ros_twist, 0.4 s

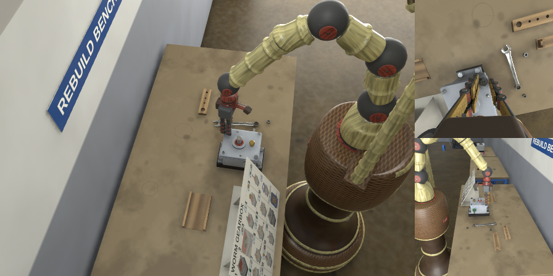R 506 209 152, 0 0 -100, 19 -98 0, 26. Base. Camera 61 962 1465, 32 -43 -85, -84 -54 -4

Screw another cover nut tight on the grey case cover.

twist: {linear: {x: 0.000, y: 0.000, z: -0.002}, angular: {x: 0.00, y: -0.02, z: 2.19}}
gripper: {position: 0.026}
cmd_vel: {linear: {x: 0.000, y: 0.000}, angular: {z: 0.000}}
